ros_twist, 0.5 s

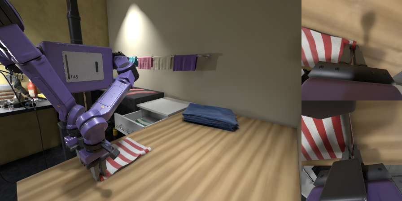R 358 -130 835, 12 7 -99, 7 -100 -6, 14. L 476 -125 835, -6 6 -100, 7 -100 -6, 16. Base. Camera 900 -297 1230, -67 70 -26, 72 69 1

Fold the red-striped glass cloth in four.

right_twist: {linear: {x: -0.001, y: -0.001, z: 0.000}, angular: {x: 0.01, y: 0.00, z: 0.00}}
right_gripper: {position: 0.009}
left_twist: {linear: {x: 0.000, y: 0.000, z: -0.001}, angular: {x: 0.00, y: 0.00, z: 0.00}}
left_gripper: {position: 0.012}
cmd_vel: {linear: {x: 0.000, y: 0.000}, angular: {z: 0.000}}
